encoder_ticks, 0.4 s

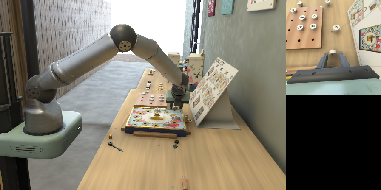R joints 5 53 39 89 12 34 -83, 583 342 26, -2 63 -78, 100 3 0, 37. Torso joints 475. Base. Camera 519 -937 453, -8 96 -28, 100 9 3
2109,2648,2497,3056,2187,2439,1101,37,475,0,0,2048

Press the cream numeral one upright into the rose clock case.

2104,2659,2495,3055,2184,2428,1100,37,475,0,0,2048
